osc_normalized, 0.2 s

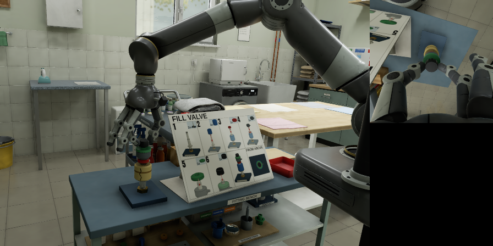R 419 536 982, 0 1 -100, -37 93 1, 28, tips 0 -26 175, 30 98 175, 0 25 178, -30 99 175. Camera -482 702 1259, 92 -31 -23, -31 -95 5

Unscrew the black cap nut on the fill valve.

[0.002, -0.001, 0.000, -0.002, -0.006, 0.632, 0.83, 0.000, 0.000, 0.000, 0.000, 0.000, 0.000, 0.000, 0.000, 0.000, 0.000, -0.009, 0.004]
